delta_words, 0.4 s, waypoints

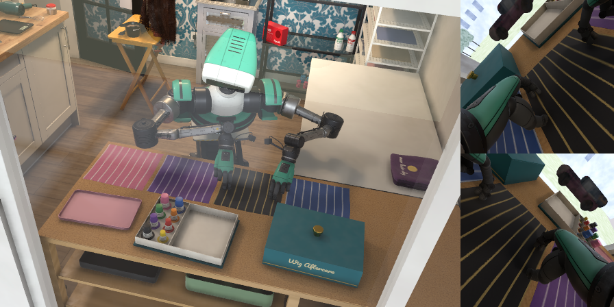R 66 1174 1407, 0 100 0, -4 0 -100, 50, tips 15 14 124, 24 79 125, 7 80 125, -10 41 66, -21 40 59. L 266 1177 1365, -1 100 1, 38 -1 92, 50, tips 15 -15 124, 24 -79 125, 6 -80 125, -10 -40 66, -21 -39 60. Base. Camera 1993, 4 59 81, 100 -7 0

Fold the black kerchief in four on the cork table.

R down 3 away 1 close 1t500500500i500500500r500500499l500500500 L down 2 away 1 close 1t500499500i500500500m501500500r500500499l499500500 B500500500
